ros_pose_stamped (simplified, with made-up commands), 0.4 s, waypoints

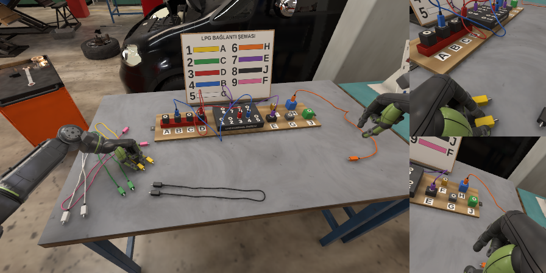R 494 -395 1037, 3 17 -98, 98 -17 0, 12, tips 15 28 124, 15 66 125, 6 44 74, -10 40 66, -21 39 60. L 481 263 834, -34 -54 -77, -85 52 1, 1, tips 16 -33 125, 16 -56 126, 7 -43 68, -10 -40 60, -21 -40 54. Base. Head 4 45. Camera 102 5 1375, 70 5 -71, 7 -100 0
right_pose: {position: {x: 0.4939, y: -0.3948, z: 1.0374}, orientation: {x: -0.763, y: -0.640, z: -0.068, w: 0.054}}
right_gripper: {position: 0.0118}
right_thumb: {thumb_x: 0.0148, thumb_y: 0.0278, thumb_z: 0.1241}
right_index: {index_x: 0.0151, index_y: 0.0656, index_z: 0.1253}
right_middle: {middle_x: 0.0062, middle_y: 0.0436, middle_z: 0.0744}
right_ring: {ring_x: -0.0100, ring_y: 0.0400, ring_z: 0.0661}
right_little: {little_x: -0.0213, little_y: 0.0387, little_z: 0.0595}
left_pose: {position: {x: 0.4811, y: 0.2633, z: 0.8340}, orientation: {x: 0.463, y: -0.820, z: 0.162, w: 0.297}}
left_gripper: {position: 0.0011}
left_thumb: {thumb_x: 0.0156, thumb_y: -0.0335, thumb_z: 0.1246}
left_index: {index_x: 0.0163, index_y: -0.0558, index_z: 0.1257}
left_middle: {middle_x: 0.0066, middle_y: -0.0433, middle_z: 0.0679}
left_ring: {ring_x: -0.0096, ring_y: -0.0404, ring_z: 0.0601}
left_little: {little_x: -0.0209, little_y: -0.0397, little_z: 0.0542}
base: {forward: 0.0000, left: 0.0000, turn_left: 0.000}
head: {pan: 0.067, tilt: 0.790}

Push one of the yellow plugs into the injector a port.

right_pose: {position: {x: 0.4940, y: -0.3946, z: 1.0374}, orientation: {x: -0.763, y: -0.640, z: -0.068, w: 0.055}}
right_gripper: {position: 0.0115}
right_thumb: {thumb_x: 0.0147, thumb_y: 0.0279, thumb_z: 0.1241}
right_index: {index_x: 0.0144, index_y: 0.0661, index_z: 0.1248}
right_middle: {middle_x: 0.0061, middle_y: 0.0436, middle_z: 0.0746}
right_ring: {ring_x: -0.0101, ring_y: 0.0408, ring_z: 0.0658}
right_little: {little_x: -0.0211, little_y: 0.0386, little_z: 0.0595}
left_pose: {position: {x: 0.4865, y: 0.2565, z: 0.8630}, orientation: {x: 0.453, y: -0.842, z: 0.135, w: 0.260}}
left_gripper: {position: 0.0000}
left_thumb: {thumb_x: 0.0178, thumb_y: -0.0547, thumb_z: 0.1165}
left_index: {index_x: 0.0198, index_y: -0.0369, index_z: 0.1172}
left_middle: {middle_x: 0.0066, middle_y: -0.0433, middle_z: 0.0640}
left_ring: {ring_x: -0.0096, ring_y: -0.0409, ring_z: 0.0573}
left_little: {little_x: -0.0210, little_y: -0.0407, little_z: 0.0515}
base: {forward: 0.0001, left: -0.0002, turn_left: 0.000}
head: {pan: 0.065, tilt: 0.790}
